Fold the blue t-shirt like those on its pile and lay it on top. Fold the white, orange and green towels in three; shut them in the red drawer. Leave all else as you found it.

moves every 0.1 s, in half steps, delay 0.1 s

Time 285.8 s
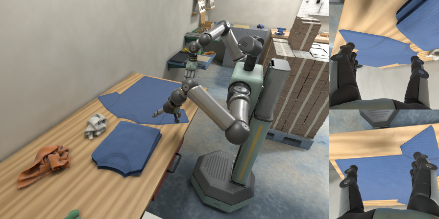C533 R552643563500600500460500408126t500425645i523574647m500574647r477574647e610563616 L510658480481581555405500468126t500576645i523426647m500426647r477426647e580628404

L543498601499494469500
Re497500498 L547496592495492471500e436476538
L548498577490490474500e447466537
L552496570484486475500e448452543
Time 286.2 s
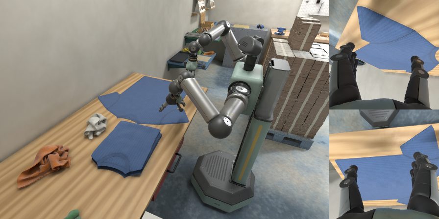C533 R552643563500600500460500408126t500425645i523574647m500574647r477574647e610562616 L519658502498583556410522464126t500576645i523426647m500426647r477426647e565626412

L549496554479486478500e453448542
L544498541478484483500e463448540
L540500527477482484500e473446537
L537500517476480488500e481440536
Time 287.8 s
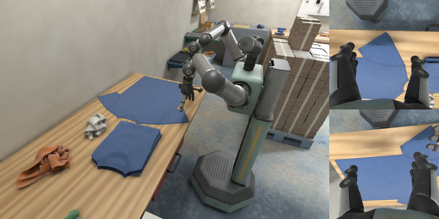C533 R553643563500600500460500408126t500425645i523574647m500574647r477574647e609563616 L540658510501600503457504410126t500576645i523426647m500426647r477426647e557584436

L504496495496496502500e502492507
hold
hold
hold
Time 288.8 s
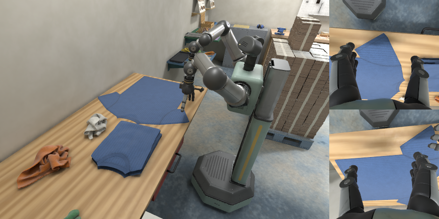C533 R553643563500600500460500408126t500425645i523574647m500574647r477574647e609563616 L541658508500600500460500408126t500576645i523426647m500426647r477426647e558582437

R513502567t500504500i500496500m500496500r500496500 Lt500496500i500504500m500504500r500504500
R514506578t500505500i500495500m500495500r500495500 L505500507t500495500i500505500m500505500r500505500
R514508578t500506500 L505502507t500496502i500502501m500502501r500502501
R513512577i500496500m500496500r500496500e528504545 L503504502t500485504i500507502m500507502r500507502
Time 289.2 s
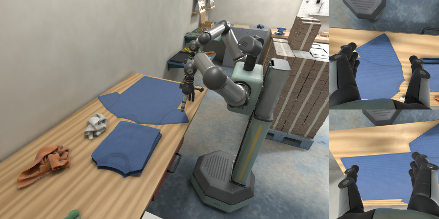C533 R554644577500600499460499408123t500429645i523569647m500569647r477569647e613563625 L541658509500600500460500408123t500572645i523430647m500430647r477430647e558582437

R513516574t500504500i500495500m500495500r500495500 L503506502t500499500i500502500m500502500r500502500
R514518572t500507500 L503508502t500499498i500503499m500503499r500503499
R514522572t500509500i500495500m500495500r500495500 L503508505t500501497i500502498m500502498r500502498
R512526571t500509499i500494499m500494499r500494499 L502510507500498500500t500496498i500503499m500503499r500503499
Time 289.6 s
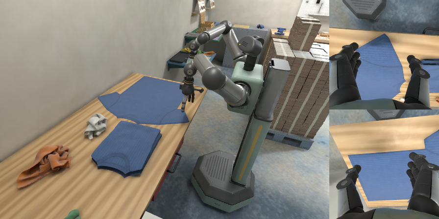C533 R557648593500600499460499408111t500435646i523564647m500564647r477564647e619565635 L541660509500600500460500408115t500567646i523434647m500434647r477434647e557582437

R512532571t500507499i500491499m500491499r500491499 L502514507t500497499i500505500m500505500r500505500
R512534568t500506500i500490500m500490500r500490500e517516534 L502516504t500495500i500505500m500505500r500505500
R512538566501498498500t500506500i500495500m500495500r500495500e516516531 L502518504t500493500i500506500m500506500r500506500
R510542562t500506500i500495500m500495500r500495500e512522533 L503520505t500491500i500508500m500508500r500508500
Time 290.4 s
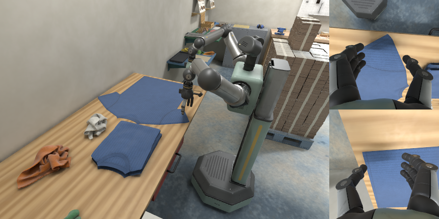C533 R560666622500600500461500408079t500450645i523547647m500547647r477547647e627575652 L541669512500600500461500408089t500554645i523447647m500447647r477447647e553585440

R506564538t500507500i500495500m500495500r500495500 L501550506t500493500
R505568529t500507500i500496500m500496500r500496500 L501556506t500493500i500507500m500507500r500507500e476514517
R504566524t500503500i500495500m500495500r500495500 L501556506t500493500i500505500m500505500r500505500
R503540512t500499500i500499500m500499500r500499500e492530517 L500536503t500493500i500505500m500505500r500505500
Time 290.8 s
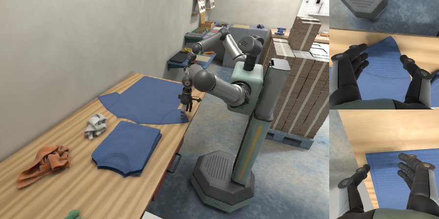C533 R561681630501600500461500408065t500457645i523540646m500540646r477540646e626582658 L541681514500600500461500408074t500547645i523455646m500455646r477455646e549588443

R503510502t500502500i500499500m500499500r500499500 Lt500494500i500505500m500505500r500505500
Rt500510499i500495500m500495500r500495500 L504498498t500501500i500503500m500503500r500503500
Rt500521496i500490499m500490499r500490499 Lt500488498i500510499m500510499r500510499
Rt500501500i500501500m500501500r500501500 Lt500498500i500502500m500502500r500502500
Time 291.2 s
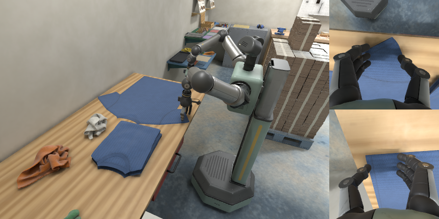C533 R561684631500600500461500408057t500462645i523537647m500537647r477537647e625586660 L541684514500600500461500408065t500543645i523460646m500460646r477460646e547590444

Rt500495500i500503500m500503500r500503500 Lt500490499i500505500m500505500r500505500
L500500500t500502500i500498500m500498500r500498500
Li500498500m500498500r500498500
Ri500501500m500501500r500501500 L501498498
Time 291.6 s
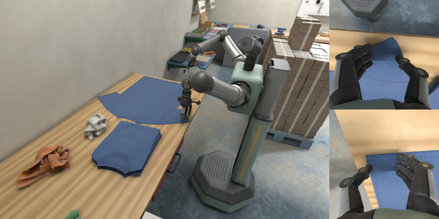C533 R561684631500600500461500408058t500462645i523537646m500537646r477537646e625586660 L541684514500600500461500408055t500537645i523464646m500464646r477464646e547590444

hold
hold
hold
R503504500 L502504501
R503510500499500502500 L502510501501500498500
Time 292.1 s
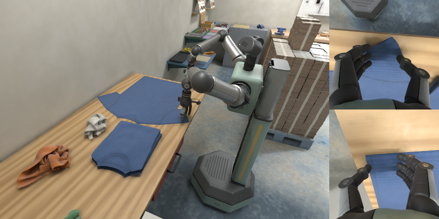C533 R561684631500600500461500408059t500461645i523538646m500538646r477538646e625586660 L540684514500600500461500408060t500539645i523462646m500462646r477462646e547590444

R502512501 L503512502
R500512500497500500500 L503510502
R501512498 L503510502502500501500
R503512500499500502500e497518510 L503512502503500500500
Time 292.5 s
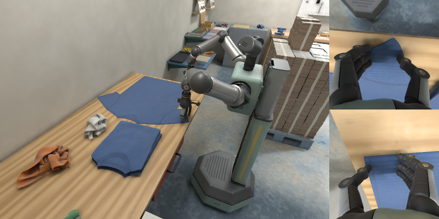C533 R561687631500600498461499408059t500461645i523538646m500538646r477538646e625588661 L541687514501600500461501408060t500539645i523462646m500462646r477462646e546591444

R503510500e497522513 L504512501
R503510500e496520512 L503508502
L504506501
L503506500
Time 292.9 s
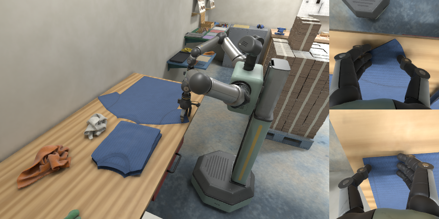C533 R561689631499600498461498408060t500461644i523538646m500538646r477538646e625591663 L541689515501600502461502408060t500540644i523462646m500462646r477462646e545592445

L503506500501500498500t500500501m500499501r500499501
Rm500501500
Rt500499501r500501500 Lm500498501r500498501
Rt500501500m500500501r500500501 L503504500m500500501r500500501
R500502497t500509500i500496500m500496500r500496500 L503504502t500491499i500504500m500504500r500504500
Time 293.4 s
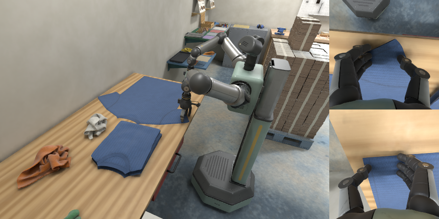C533 R561689631499600499460498408060t500461645i523538646m500538646r477538646e625591663 L541689515501600502461502408060t500541645i523462646m500463647r477463647e545592444

R499502494t500519497i500490499m500490499r500490499 L503504505t500480496i500510499m500510498r500510498
R499502494t500531491i500483497m500484497r500484497 L505504507t500468491i500517498m500516497r500516497
R501502493t500532488i500481496m500481496r500481496 Lt500467489i500519496m500519496r500519496
Rt500522492i500485497m500484497r500484497 L505500504t500477492i500516497m500516497r500516497
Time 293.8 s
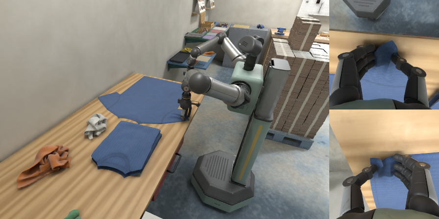C533 R560689630499600498461498408029t500481641i523526645m500527645r477527645e624591663 L541689516501600502461502408029t500520641i523474645m500474645r477474645e544592445

R502498494t500508499i500491499m500490499r500490499 L505500504t500491499i500510499m500510499r500511499
R499498494t500497504i500497501m500496501r500496501 L506500505t500502504i500504501m500504501r500505501
R499500494t500493506i500500502m500500502r500499502 L505498504t500506505i500500502m500501502r500501502
R499500494t500489506i500505503m500504502r500504502 L505498504t500511505i500495502m500495502r500495502
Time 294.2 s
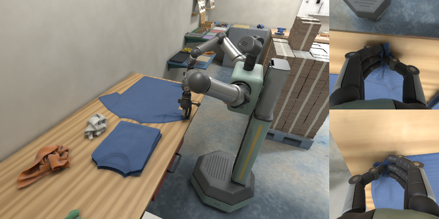C533 R560689629499600498461498408006t500492638i523515644m500516644r477516644e623591663 L542689517501600502461502408005t500508638i523485644m500486644r477486644e544592446

R499498494t500486505i500506502m500506502r500506502 L503500505t500514505i500493502m500493502r500492502
R499500494t500486504i500507502m500507502r500507502 L503500505t500514505i500493502m500492502r500492502
R499500494t500491504i500502501m500503502r500503502 L503500505t500508503i500497501m500495502r500495502
R499500494t500494503r500502502 L503502505t500505503m500497502r500497502
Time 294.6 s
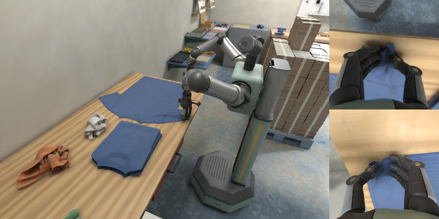C533 R560689628499600498460498408023t500480643i523521646m500520646r477520646e622591662 L542689518501600502461502408022t500520644i523479646m500480646r477480646e543591447

R499502494t500501502i500497501m500498501r500498501 L503502505t500500501i500503500m500502501r500502501
R499504494t500505498i500497499m500497499r500497499 L503502505t500496499m500502500r500502500
R499504494t500519493i500490497m500490497r500490497 L503504505t500482493i500510497m500509497r500509497
R499504494t500529486i500484494m500484494r500485494 L505504507t500471486i500515495m500514495r500514495
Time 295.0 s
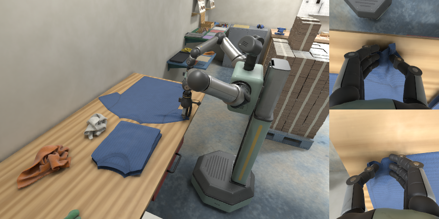C533 R559689627499600499460498408023t500478645i523520647m500519647r477519647e621591662 L543689519501600502461502408022t500521645i523480646m500481646r477481646e543591449

R499502494t500528485i500485494m500485494r500485494 Lt500472486i500515495m500515495r500515495
R501500493t500520490i500488496m500488496r500488496 L505500504t500481490i500512496m500512496r500512496
R501498493i500492498m500489496r500492498 L506498505t500484492i500508498m500514496r500509497
R499498494t500510495m500487496 L505500507m500515495
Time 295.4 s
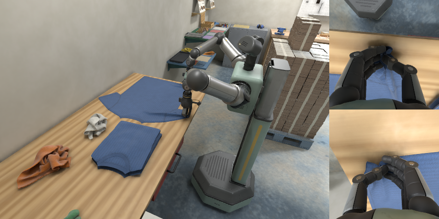C533 R559689625499600498461498408000t500501636i523503641m500511644r477503641e620591661 L543689521501600502461502408000t500504638i523496642m500486645r477493642e542591450

Rt500510495i500496500m500485496r500496500 Lt500484491i500505499m500516495r500508498
R501500498t500509496i500498501m500486496 Lt500483490m500517494
Rt500510495m500484495 Li500504498r500508497
Rt500512493i500497500m500483494r500496499 Lt500482490i500504499m500518494r500508497
Rt500513492i500496499m500482493r500496499 Lt500482489i500504498
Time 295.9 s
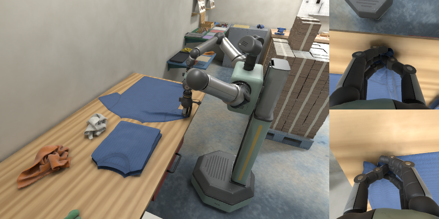C533 R558689625499600498461498408000t500502637i523498641m500511646r477499641e620591661 L544689521501600502461503408000t500503640i523499641m500486646r477495643e542590451

Rt500514492m500481493r500496499 Lr500508496
R501502498t500514491i500497499r500496499 Li500504498m500519493r500509496
Rt500514491m500480492 L503502500t500481488
Rt500515490i500498499r500496498
Rm500479492r500497499
Ri500499500 Lm500520493
hold
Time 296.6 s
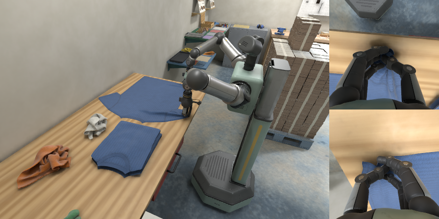C533 R558689624499600498461498408000t500503638i523493639m500512647r477494640e620591661 L544689521501600502461503408000t500503640i523501641m500485646r477496643e542590451

Rm500479491r500497499 Li500503499
R503502500t500516490i500499500 L502500501
R502494501 L500490500i500504499
R500486500m500478491 L497476500e510484500
R499482502t500516489i500499500m500477490r500497499 L496468502t500481488m500521492r500509496
R499480502499500502500i500498500m500476490 L496468502
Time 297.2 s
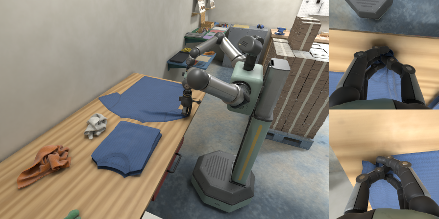C533 R558688625499600498461498408000t500505638i523492640m500513648r477492640e620590661 L543686522501600502461503408000t500502640i523502641m500485647r477497643e543589450

R497480500 L493468502
R496484502m500475490 L492470504t500481488m500522491
R499490502t500511493i500501501m500476491r500501501 L496480502i500502499
Rt500499502i500508505m500484495r500508505 Lr500509496
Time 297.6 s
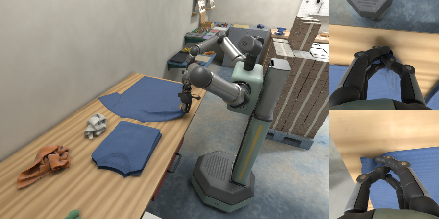C533 R557684625499600497461497408000t500506638i523491640m500514649r477490639e621589660 L542680522501600502461503408000t500502640i523503641m500485647r477497643e546586450

Rt500490506i500513507m500490498r500514507 Li500503499
Rt500491505r500512506 Lt500481487
Rt500492503m500493497 Lm500523491
Rm500494497
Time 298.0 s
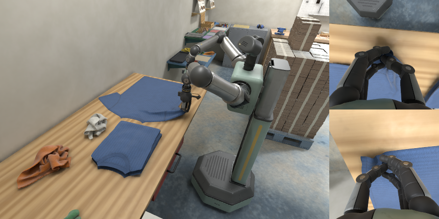C533 R557683625499600497461497408000t500499643i523501646m500511650r477501645e621589660 L541679522501600502461503408000t500502640i523504641m500485647r477497644e546586450

Lt500480487
hold
Rt500502499i500500499m500495498r500499500 Lr500510495
Rt500503499i500499499 Li500502499
Rm500495498
hold
Lm500524490
hold
Rt500501499
R503498502t500498500i500503501m500499499r500504500
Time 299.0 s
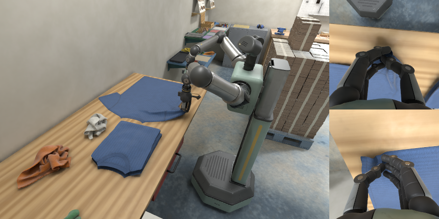C533 R557683625499600497461497408000t500494644i523503646m500508648r477503647e621589660 L541679522501600502461503408000t500501641i523505640m500485648r477498643e546586450

R503498505i500502501m500498499r500502500
R504500508499500502500t500494500i500506500m500502498r500506500
R504500508t500497500i500503500m500499499r500502500
R504500508t500495500i500505500m500503499r500505500
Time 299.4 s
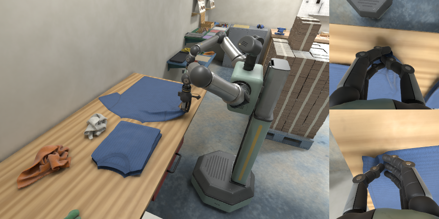C533 R557683626498600497461496408000t500491644i523506646m500509647r477506646e622589661 L541679522501600502461503408000t500501641i523505640m500485648r477498643e546586450

R502500507498500499500t500494501i500507501m500505500r500507500
Rt500491501i500510500m500509500r500510500
Rt500489500i500512500m500511500r500512500
Rt500488500i500512500m500512500r500512500
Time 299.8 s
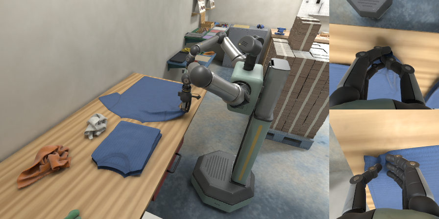C533 R557684628499600496461496408012t500485645i523514647m500514647r477514646e623590662 L541679522501600502461503408000t500501641i523505640m500485648r477498643e546586450

R503498500t500487500i500512500m500512500r500512500
Rt500487500i500512500m500512500r500512500
Rt500487500i500512500m500512500r500512500
Rt500487500i500512500m500512500r500512500
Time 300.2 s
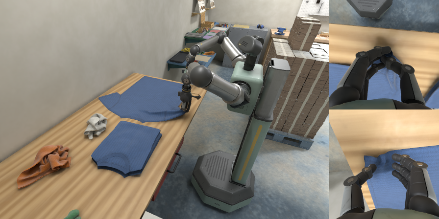C533 R558684628499600496461496408040t500471645i523528647m500528647r477528646e623590662 L541679522501600502461503408000t500501641i523505640m500485648r477498643e546586450

Rt500487500i500512500m500512500r500512500
Rt500490500i500510500m500510500r500510500
Rm500506500
hold
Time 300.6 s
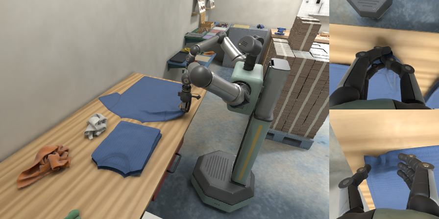C533 R558684628499600496461496408066t500458645i523541647m500541647r477541647e623590662 L541679522501600502461503408000t500501641i523505640m500485648r477498643e546586450

hold
hold
hold
hold
hold
hold
hold
hold
hold
hold
R503498500
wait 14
R503504500
R504512498
R501516498
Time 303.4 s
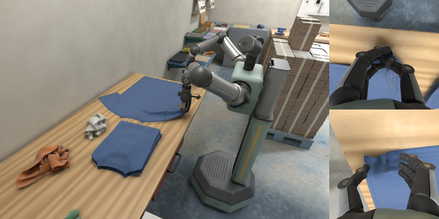C533 R558684628499600496461496408069t500456645i523543647m500542647r477543646e623590662 L541679522501600502461503408000t500501641i523505640m500485648r477498643e546586450

R500516500
R501516498
R504514498
R503508500
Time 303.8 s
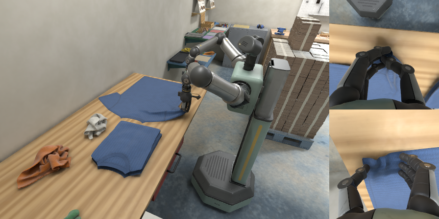C533 R558688628499600496461496408069t500456645i523543647m500542647r477543646e622592662 L541679522501600502461503408000t500501641i523505640m500485648r477498643e546586450

hold
Rt500499500
hold
R503502500499500502500
Rt500501500r500499500
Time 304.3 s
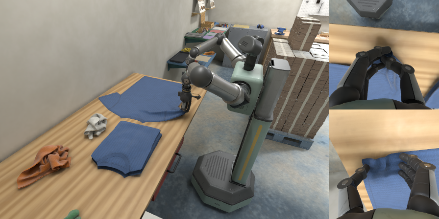C533 R558689628499600497461497408069t500456645i523543647m500542647r477543646e621592662 L541679522501600502461503408000t500501641i523505640m500485648r477498643e546586450

R501502498t500509500i500496500m500496500r500496500
Rt500519497i500490499m500490499r500490499
R501502496t500531493i500483498m500484498r500484498
R499502494t500534490i500481497m500481497r500481497
